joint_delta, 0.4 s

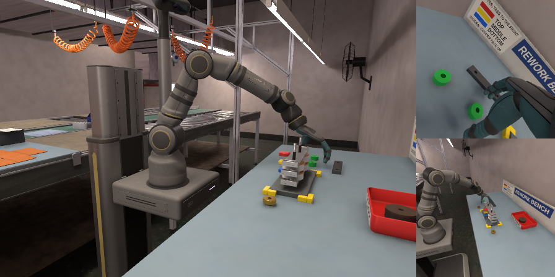R joints -15 17 19 102 -43 36 62, 503 221 29, 0 1 -100, 100 0 0, 69, tips 13 -2 105, 18 79 105, 4 81 106. Torso joints 424. Base. Camera 582 -698 258, -45 87 -19, 89 46 0

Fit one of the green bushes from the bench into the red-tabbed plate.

R497510495499490492509490t500505500i500494500m499494500
